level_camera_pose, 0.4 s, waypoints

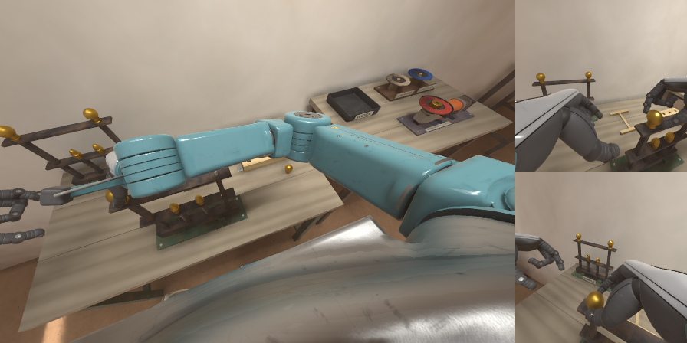R -296 329 158, -53 80 -28, -47 0 88, 20, tips 16 22 124, 15 68 126, 7 45 63. L -421 325 109, 66 70 25, 35 0 -94, 37, tips 15 -11 124, 15 -83 126, 6 -44 74. Base. Head -21 57. Camera 632, 0 84 54, 100 0 0
R426582290447580472453500588020t500500500i500500500m500500500 L395581277566570525535500406037t500500500i500500500m500500500 B500500500 E500500

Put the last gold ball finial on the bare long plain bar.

R429578291447580472453500588038t500488500i500516500m500498509 L395581277566570525535500406036t499500500
